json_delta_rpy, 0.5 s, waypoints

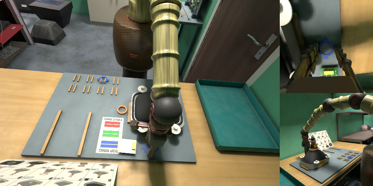R 795 169 796, 0 0 -100, 100 5 0, 47. Base. Camera 1040 96 1400, -66 -1 -75, -13 99 10

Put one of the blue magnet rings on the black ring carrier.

{"arm": {"position": {"x": -1.6, "y": -0.3, "z": -2.5}, "rotation": {"roll": -0.1, "pitch": 0.3, "yaw": 0.0}, "grip": 0.26}}
